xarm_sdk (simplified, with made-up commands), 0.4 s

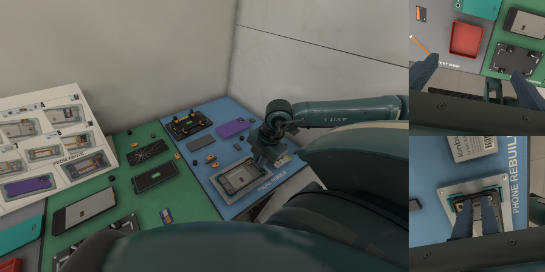R 265 -367 38, -1 1 -100, -100 0 1, 13. L 356 326 273, 0 0 -100, 0 -100 0, 110. Base. Head -32 45. Camera 99 -43 483, 60 -37 -71, -53 -85 0
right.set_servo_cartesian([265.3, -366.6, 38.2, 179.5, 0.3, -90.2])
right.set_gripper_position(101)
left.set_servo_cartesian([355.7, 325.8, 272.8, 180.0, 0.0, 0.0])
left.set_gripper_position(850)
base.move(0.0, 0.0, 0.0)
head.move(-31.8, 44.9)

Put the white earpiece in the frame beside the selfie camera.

right.set_servo_cartesian([265.1, -366.8, 33.2, 179.5, 0.3, -90.2])
right.set_gripper_position(71)
left.set_servo_cartesian([355.6, 325.8, 272.8, 180.0, 0.0, 0.0])
head.move(-31.6, 44.9)
